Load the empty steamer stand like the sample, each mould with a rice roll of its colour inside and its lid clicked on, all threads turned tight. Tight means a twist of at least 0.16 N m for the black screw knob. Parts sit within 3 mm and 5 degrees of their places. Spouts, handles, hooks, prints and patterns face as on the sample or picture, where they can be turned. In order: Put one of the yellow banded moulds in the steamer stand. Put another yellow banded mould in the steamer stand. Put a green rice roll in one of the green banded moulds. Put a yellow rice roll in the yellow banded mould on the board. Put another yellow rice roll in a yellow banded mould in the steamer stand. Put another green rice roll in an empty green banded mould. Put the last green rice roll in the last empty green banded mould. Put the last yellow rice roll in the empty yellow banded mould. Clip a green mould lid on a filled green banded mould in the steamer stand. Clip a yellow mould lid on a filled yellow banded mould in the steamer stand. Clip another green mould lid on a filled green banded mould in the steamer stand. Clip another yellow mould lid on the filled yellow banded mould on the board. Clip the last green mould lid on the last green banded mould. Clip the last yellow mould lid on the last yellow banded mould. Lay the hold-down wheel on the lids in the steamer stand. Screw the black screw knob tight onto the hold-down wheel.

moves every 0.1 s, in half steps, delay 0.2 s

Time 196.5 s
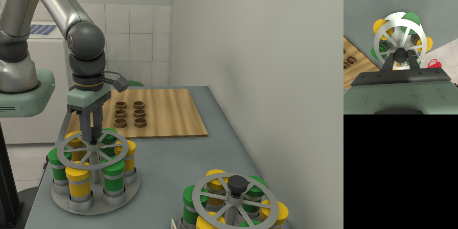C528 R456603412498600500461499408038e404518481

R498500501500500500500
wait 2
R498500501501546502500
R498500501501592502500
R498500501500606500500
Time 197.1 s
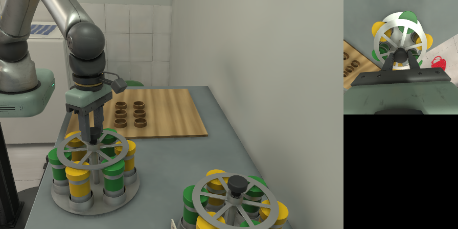C528 R456603412499600500457499410038e404518482

R498500501500606500500
R498502501500606500500
R498502501500608500500
R498502501500608500500
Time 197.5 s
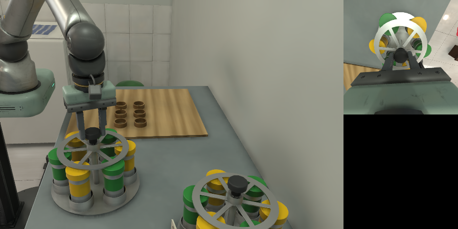C528 R456603412499600501407499464038e408519484

R498502501500608500500
R500502500500608500500
R500502500500608500500
R500500500500608500500
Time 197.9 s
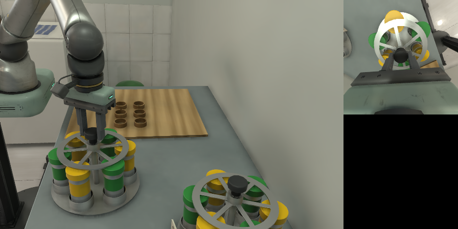C528 R456603412500600501411499545038e413521487

R500500500500606500500
R500500500500606500500
R500500500500608500500
R500500500500608500500
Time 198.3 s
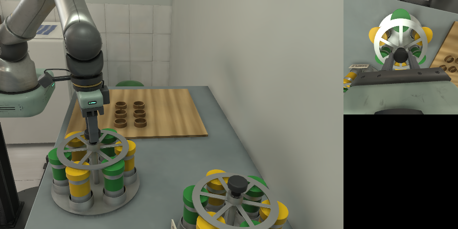C528 R456603412501600501473499596038e417523490

R500500500500604500500
R500500500500588500500
R500500500500568500500
R500500500500540500500
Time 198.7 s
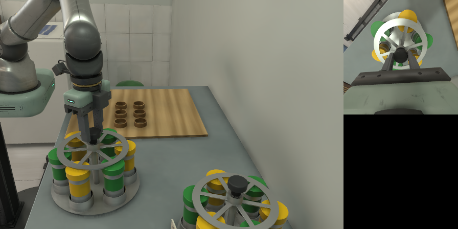C528 R456603412502600500544499590038e421525494

hold
hold
R500500500500504500522
R500498500500500500537
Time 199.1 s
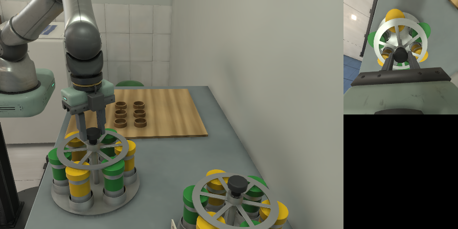C528 R456603412502600499575499566038e423527495

R500488500
R500476500
R500454500
R500434500
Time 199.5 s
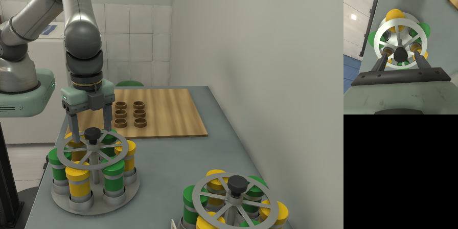C528 R456602412502600500575499566075e423526495

R499426498
R499430498
R500448500
R501468502
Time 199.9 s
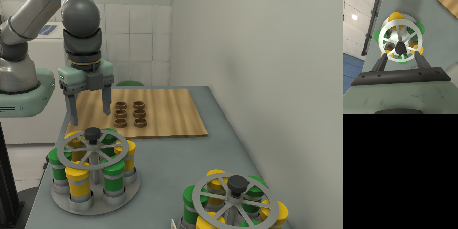C528 R456588412502600499575499566075e420523495

R500486500
R500496500
hold
hold
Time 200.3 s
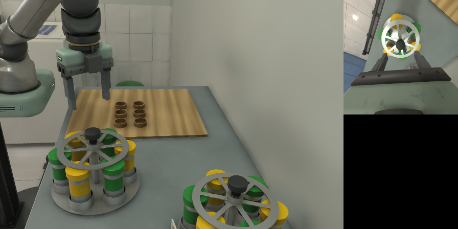C528 R456580412502600499575499566075e418521495

hold
hold
hold
hold
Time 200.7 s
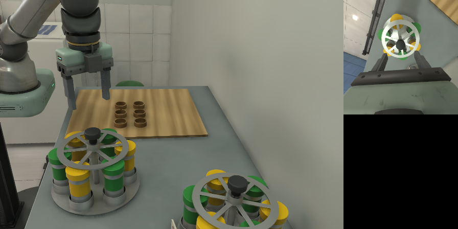C528 R456580412502600499575499566075e418521495

hold
hold
hold
hold
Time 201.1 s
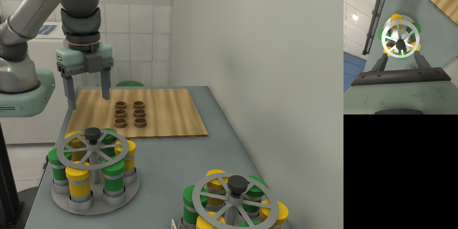C528 R456580412502600499575499566075e418521495

done
